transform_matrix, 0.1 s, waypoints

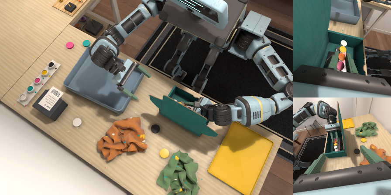R 587 -38 231, -5 84 -54, 100 7 2, 110. L 518 155 86, 0 -77 -64, -100 0 0, 23. Base. Camera 889 240 1124, -28 -24 -93, -54 84 -5
right matrix: -0.052 0.997 -0.051 0.587 0.536 0.071 0.841 -0.038 0.843 0.017 -0.538 0.231; gripper: 0.110
left matrix: 0.006 -1.000 0.001 0.518 -0.640 -0.005 -0.768 0.155 0.768 0.004 -0.640 0.086; gripper: 0.023
base: 0.000 0.000 0.000

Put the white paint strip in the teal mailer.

right matrix: -0.050 0.998 -0.048 0.586 0.536 0.068 0.841 -0.039 0.843 0.016 -0.538 0.231
left matrix: 0.012 -1.000 0.011 0.517 -0.640 -0.016 -0.768 0.156 0.768 0.002 -0.640 0.070; gripper: 0.020
